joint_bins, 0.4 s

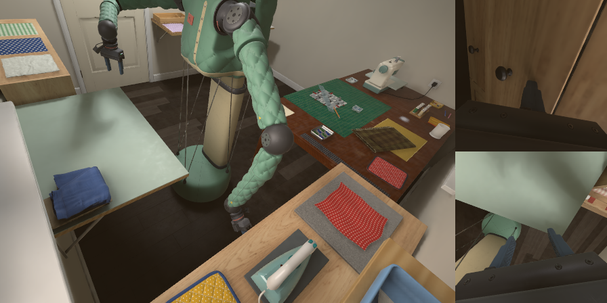R joints 53 64 -72 137 68 -91 35, 495 -253 1011, -1 0 -100, 58 -81 0, 66. L joints 37 62 -123 78 19 -66 -95, 275 804 533, -1 81 -59, 0 59 81, 0. Torso joints 836. Base. Camera 837 1038 1663, -53 -50 -69, -78 61 16

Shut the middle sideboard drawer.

128 128 128 128 128 128 128 152 128 129 128 125 128 131 127 0 128 128 128 128
